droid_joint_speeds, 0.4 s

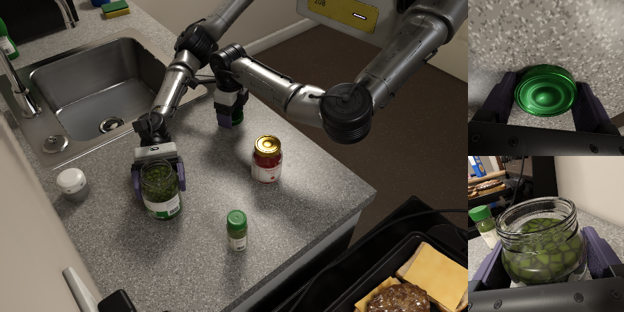R joints 54 14 -56 55 -35 24 -97, 733 0 82, 56 83 0, 83 -56 0, 83. L joints 70 3 -91 95 70 -90 22, 410 -105 13, 0 0 -100, -94 -34 0, 69. Torso joints 454. Base. Camera 985 486 740, -47 -48 -74, -69 72 -3

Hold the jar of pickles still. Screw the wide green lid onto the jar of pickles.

[-0.03, 0.13, -0.06, 0.25, -0.01, -0.12, 0.09, 0.22, 0.11, 0.03, 0.21, 0.07, 0.13, -0.21, 0.82, 0.37, 0.000, 0.000, 0.000, 0.000]
